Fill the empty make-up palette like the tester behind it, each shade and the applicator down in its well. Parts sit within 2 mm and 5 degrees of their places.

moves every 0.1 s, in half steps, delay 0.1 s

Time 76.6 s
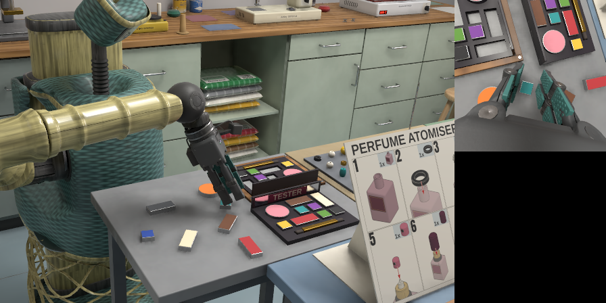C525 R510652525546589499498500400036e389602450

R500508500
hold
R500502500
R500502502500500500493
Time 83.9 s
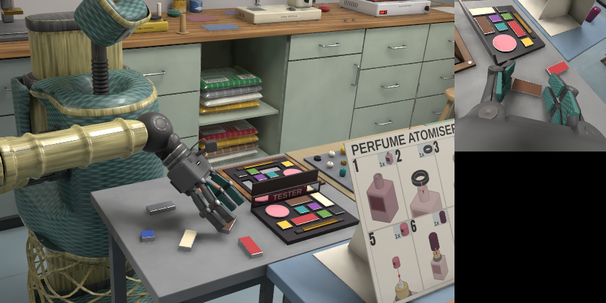C525 R508653505572566478470500404066e371611445

hold
R500500500500500500494
hold
hold
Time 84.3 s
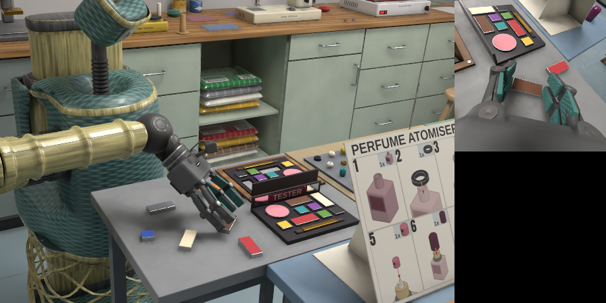C525 R508654505572566478470500404062e371611445

hold
R500488502500502500500
R501474506500506500500
R503466528502514498500e534466512
R508468551502524496500e569446522
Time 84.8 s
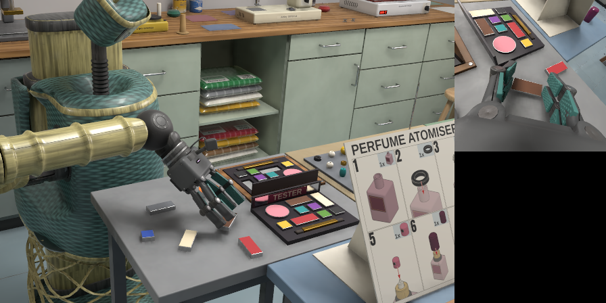C525 R508651505571566476469500405062e371609446

R514478581500530496500e607424537
R518488601500532496500e632414554
R521496608500532496500e645414569
R525500606500530496500e647420581
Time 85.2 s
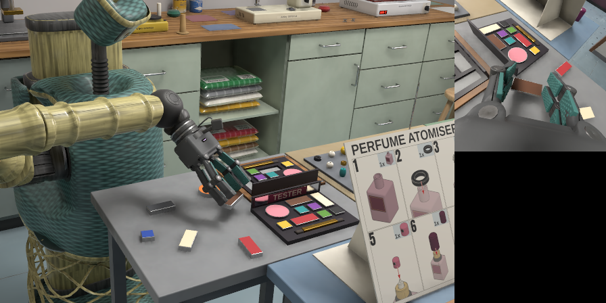C525 R510646521567564463450502413062e391595453

R536500596500528496500e644432591
R549500587500528496500e637444596
R565500571498528496500e631458597
R579500555498530496500
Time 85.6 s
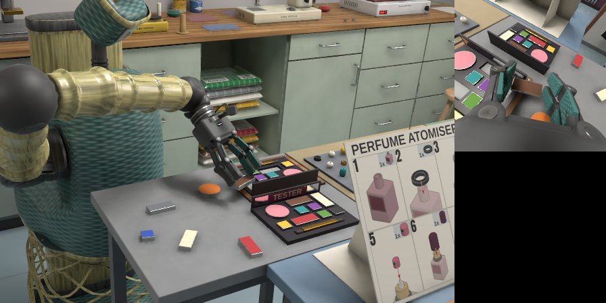C525 R518646541559562448432503426062e422580472

R577504537500530496500
R566510526500530496500
R544512517498526496500e560492563
R521516509498518496500e532484550
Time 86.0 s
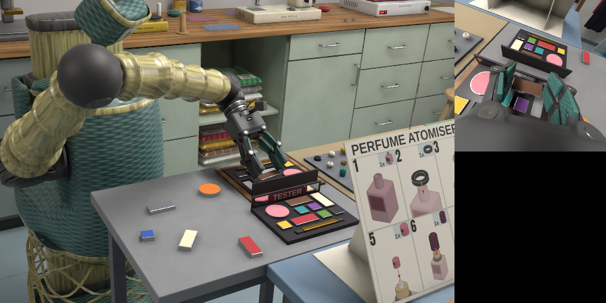C525 R533647550547560435418504444062e445576490

R506512503500510496500e512486529
hold
hold
hold
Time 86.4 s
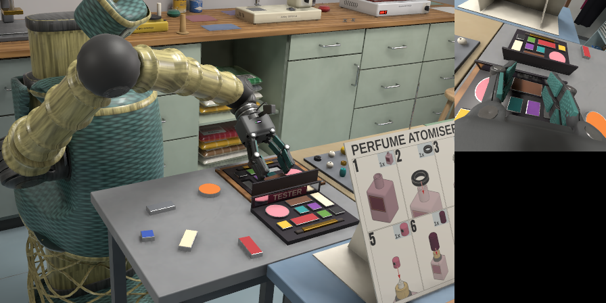C525 R536650552542558430413505452062e449574498

R498504498498498502500
R500508496
R500508498
R498506500
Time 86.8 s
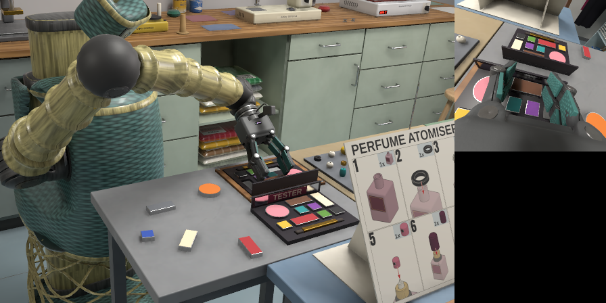C525 R536650551542558430413504451062e449574497

R496504500502500502500
R496502500504500503500
R498502498511500505500
R500504496513500508500
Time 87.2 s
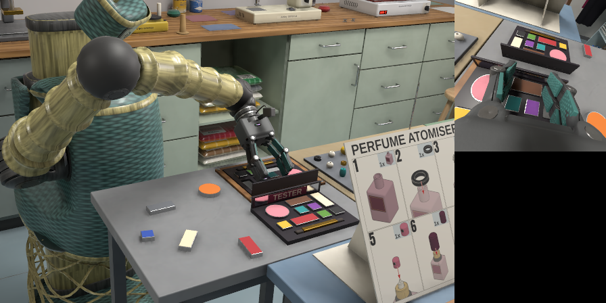C525 R536652551542560431413504451062e449575496

R502504496511500507500
hold
hold
hold
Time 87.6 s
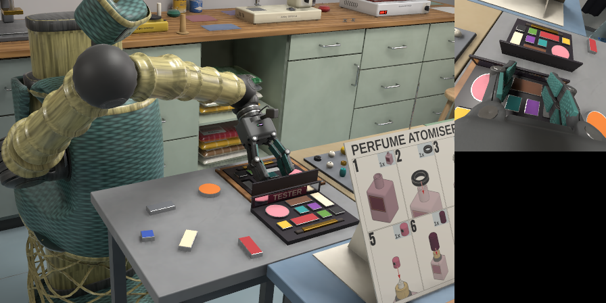C525 R536652551539566436413504451062e448577493

hold
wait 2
R500500500500500500506
hold
hold
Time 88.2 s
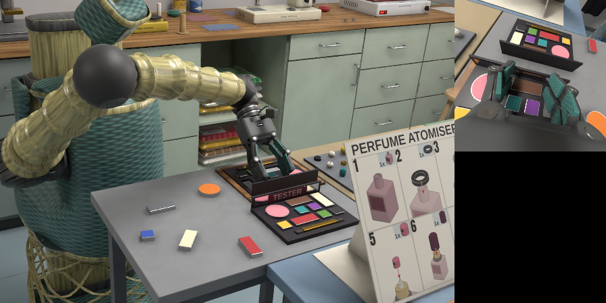C525 R536652551539566436413504451068e448577493

hold
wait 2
R500488500
R498476496500502502496
R486466482504510503500
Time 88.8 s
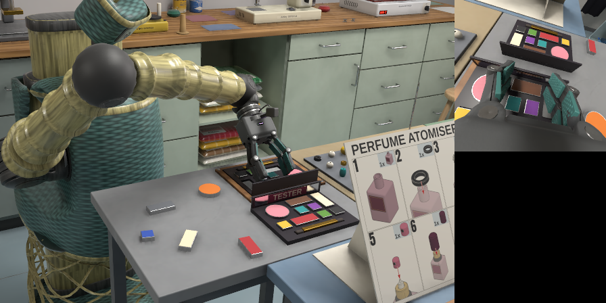C525 R536651550539566436413504451068e448577493

R473464463509518505491e458476489
R456472439509522505500e441478475
R442482424509522505496e429486460
R437494415511520507500e412472468
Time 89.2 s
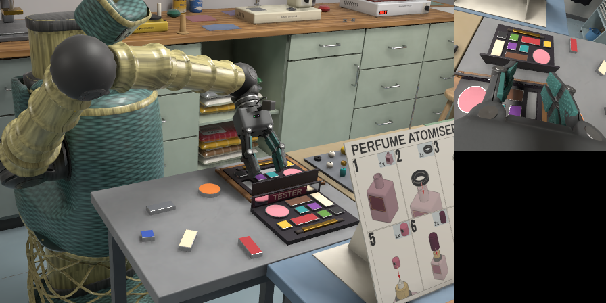C525 R529644541528571435407503463056e440573490

R435498413511520507495e410474469
R433498415511522505500e416496456
R435502413511522505496e421514447
R435502411511522505500e419520445
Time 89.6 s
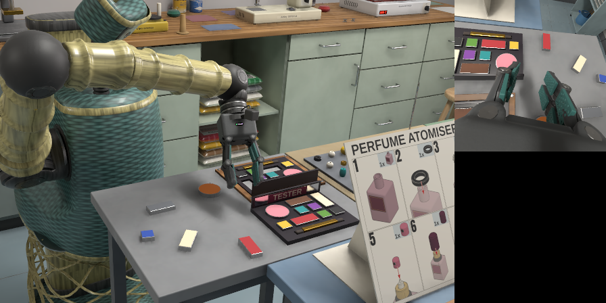C525 R515644522516577438402502478046e421570481

R435500413510522503495e417522450
R433500413510522503500e416524452
R433502415510522503496e416526456
R438506419510522503500e421528461
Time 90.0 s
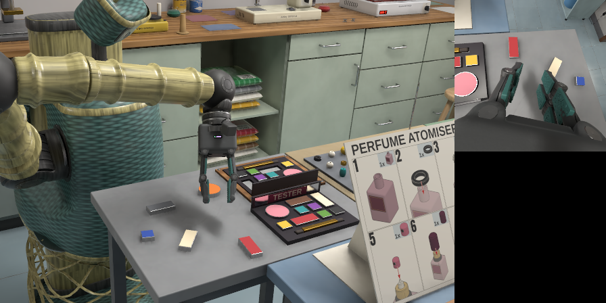C525 R500644503505582443400502494037e403575470

R442510424510522503500e427530467
R454518439510522503500e444528471
R466524456510520501500
R483526476508516501500
